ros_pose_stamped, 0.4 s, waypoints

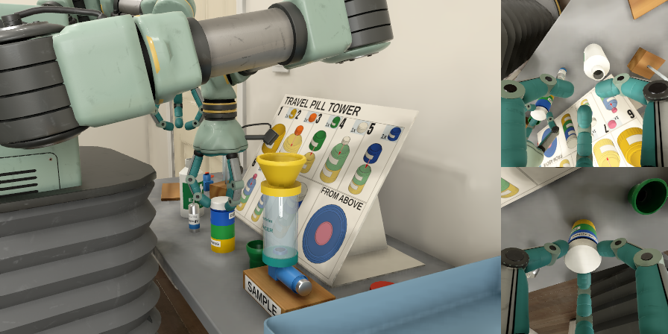R 383 -1 94, 1 0 -100, -89 -45 -1, 37, tips 0 -29 145, 22 12 145, -23 12 144. L 406 199 199, 0 0 -100, 45 89 0, 28, tips 0 22 132, 19 -11 132, -19 -11 132. Base. Camera -51 -686 340, 57 79 -22, 81 -59 0
right_pose: {position: {x: 0.3829, y: -0.0006, z: 0.0943}, orientation: {x: -0.852, y: 0.523, z: -0.003, w: 0.004}}
right_gripper: {position: 0.0373}
right_thumb: {thumb_x: 0.0000, thumb_y: -0.0290, thumb_z: 0.1453}
right_index: {index_x: 0.0223, index_y: 0.0118, index_z: 0.1447}
right_middle: {middle_x: -0.0226, middle_y: 0.0124, middle_z: 0.1445}
left_pose: {position: {x: 0.4055, y: 0.1993, z: 0.1990}, orientation: {x: 0.233, y: 0.973, z: -0.001, w: 0.002}}
left_gripper: {position: 0.0280}
left_thumb: {thumb_x: 0.0000, thumb_y: 0.0222, thumb_z: 0.1323}
left_index: {index_x: 0.0191, index_y: -0.0108, index_z: 0.1324}
left_middle: {middle_x: -0.0190, middle_y: -0.0109, middle_z: 0.1323}
base: {forward: 0.0000, left: 0.0000, turn_left: 0.000}

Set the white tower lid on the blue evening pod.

right_pose: {position: {x: 0.3823, y: 0.0009, z: 0.0880}, orientation: {x: -0.446, y: 0.895, z: -0.002, w: -0.002}}
right_gripper: {position: 0.0225}
right_thumb: {thumb_x: 0.0000, thumb_y: -0.0066, thumb_z: 0.1356}
right_index: {index_x: -0.0009, index_y: -0.0033, index_z: 0.1312}
right_middle: {middle_x: -0.0004, middle_y: -0.0026, middle_z: 0.1324}
left_pose: {position: {x: 0.4060, y: 0.1992, z: 0.1989}, orientation: {x: 0.233, y: 0.973, z: 0.000, w: 0.002}}
left_gripper: {position: 0.0277}
left_thumb: {thumb_x: 0.0000, thumb_y: 0.0221, thumb_z: 0.1323}
left_index: {index_x: 0.0186, index_y: -0.0113, index_z: 0.1326}
left_middle: {middle_x: -0.0190, middle_y: -0.0107, middle_z: 0.1322}
base: {forward: 0.0000, left: -0.0001, turn_left: 0.000}
